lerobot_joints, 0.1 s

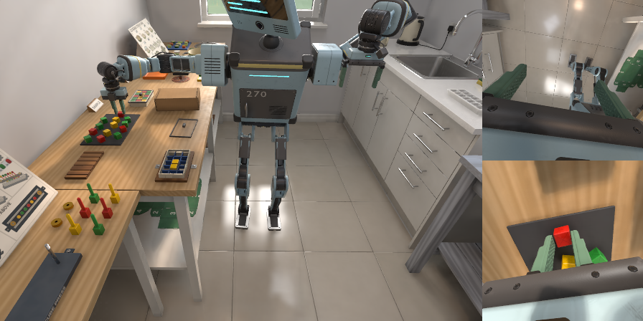R joints -46 52 84 91 -100 98 -43, 114 -741 37, -1 1 -100, -10 100 1, 28. L joints 30 129 26 122 -43 90 -140, 332 320 299, 0 0 -100, 0 -100 0, 110. Torso joints 395. Base. Camera 1331 -51 675, -80 -5 -60, -6 100 1
{"right_j1.pos": -46.3, "right_j2.pos": 51.9, "right_j3.pos": 84.1, "right_j4.pos": 90.6, "right_j5.pos": -99.8, "right_j6.pos": 97.6, "right_j7.pos": -43.2, "right_grip.pos": 25, "left_j1.pos": 29.9, "left_j2.pos": 128.8, "left_j3.pos": 26.4, "left_j4.pos": 121.7, "left_j5.pos": -42.8, "left_j6.pos": 89.7, "left_j7.pos": -139.7, "left_grip.pos": 100, "t1.pos": 395.5, "forward.pos": 0.0, "left.pos": 0.0, "turn_left.pos": 0.0}

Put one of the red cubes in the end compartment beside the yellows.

{"right_j1.pos": -46.3, "right_j2.pos": 51.9, "right_j3.pos": 84.0, "right_j4.pos": 90.6, "right_j5.pos": -99.9, "right_j6.pos": 97.5, "right_j7.pos": -43.2, "right_grip.pos": 21, "left_j1.pos": 29.9, "left_j2.pos": 128.8, "left_j3.pos": 26.4, "left_j4.pos": 121.7, "left_j5.pos": -42.8, "left_j6.pos": 89.7, "left_j7.pos": -139.7, "left_grip.pos": 100, "t1.pos": 395.5, "forward.pos": 0.2, "left.pos": -0.1, "turn_left.pos": 0.0}
